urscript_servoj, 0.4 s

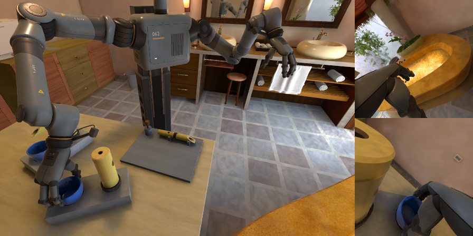R joints 77 100 -110 89 -113 31 -112, 512 -555 75, 1 0 -100, 77 -64 1, 72, tips 16 -1 124, 27 88 125, 6 88 124, -13 42 56. L joints 11 54 11 132 52 -99 31, 500 342 288, 0 0 -100, -100 0 0, 96, tips 17 13 122, 29 -106 123, 6 -107 125, -18 -107 121. Torso joints 685. Base. Camera 930 -415 553, -70 41 -58, 50 87 1
servoj([1.3408, 1.7407, -1.9212, 1.5493, -1.9752, 0.5437, -1.9622]) # right
rq_move(63) # right
set_thumb([0.016, -0.001, 0.124]) # right
set_index([0.027, 0.088, 0.125]) # right
set_middle([0.006, 0.088, 0.124]) # right
set_ring([-0.013, 0.042, 0.056]) # right
servoj([0.1999, 0.9469, 0.1912, 2.3070, 0.9123, -1.7226, 0.5329]) # left
rq_move(0) # left
set_thumb([0.017, 0.013, 0.122]) # left
set_index([0.029, -0.106, 0.123]) # left
set_middle([0.006, -0.107, 0.125]) # left
set_ring([-0.018, -0.107, 0.121]) # left
set_torso([0.685])
set_base([0.000, 0.000, 0.0000])

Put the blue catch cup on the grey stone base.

servoj([1.3376, 1.7370, -1.9210, 1.5467, -1.9780, 0.5415, -1.9579]) # right
rq_move(48) # right
set_thumb([0.016, -0.004, 0.123]) # right
set_index([0.027, 0.091, 0.125]) # right
set_middle([0.006, 0.091, 0.125]) # right
set_ring([-0.013, 0.042, 0.057]) # right
set_base([0.000, 0.000, -0.0004])
